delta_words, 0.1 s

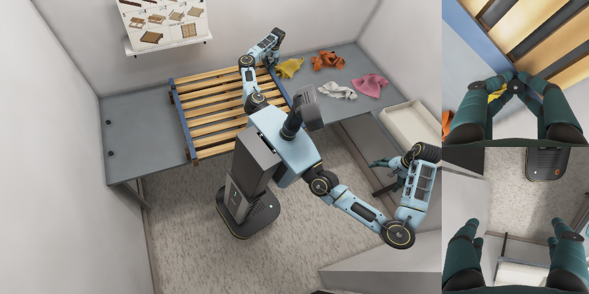R 737 930 363, 0 100 0, -53 0 85, 112, tips 19 -66 131, 19 66 131, -19 66 131, -19 -66 131. L 349 1090 1217, 0 100 0, -93 0 36, 6, tips 18 11 131, 19 -12 131, -19 -11 131, -19 11 132. Base. Camera 1245, 2 88 47, 100 -2 0

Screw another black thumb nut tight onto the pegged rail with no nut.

R tipaway 0i500500500 L right 0 cw 3 close 6t500488495i500517492m500516492r500483491 B500500500
